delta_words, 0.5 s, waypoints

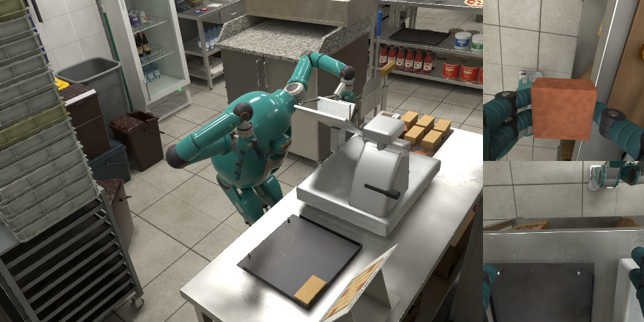R -75 929 1337, 0 100 0, 64 0 77, 126, tips 0 -75 146, 12 74 147, -12 74 147. L 411 1095 1941, -6 99 -8, 80 0 -60, 49, tips 0 33 145, 12 -33 147, -12 -33 147. Base. Camera 1190, -6 56 83, 99 12 0

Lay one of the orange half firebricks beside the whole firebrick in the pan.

R right 0 tipaway 0i500500500 L up 1 cw 1 close 14t500474492i500523494m500523494 B480418538
